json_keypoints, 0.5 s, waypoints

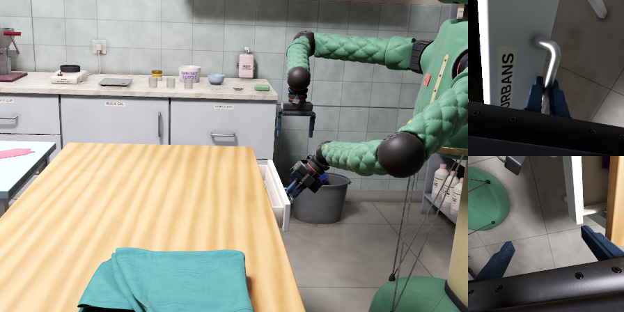R 616 -97 881, 0 0 -100, 100 1 0, 110. L 663 101 703, 63 -1 -77, -77 1 -63, 12. Base. Camera 996 1898 1375, -7 -96 -28, -100 7 4
{"right": {"points": [616.3, -97.1, 1001.0, 551.3, -97.4, 881.0, 681.3, -96.5, 881.0]}, "left": {"points": [586.7, 102.6, 795.7, 650.3, 101.4, 692.7, 674.9, 101.1, 712.7]}, "base": [0.0, 0.0, 0.000]}

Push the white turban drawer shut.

{"right": {"points": [617.1, -96.5, 1000.7, 551.8, -96.6, 880.8, 681.8, -97.4, 880.6]}, "left": {"points": [631.9, 102.3, 797.4, 698.4, 101.2, 697.0, 714.1, 100.9, 709.4]}, "base": [-0.7, 0.1, 0.000]}
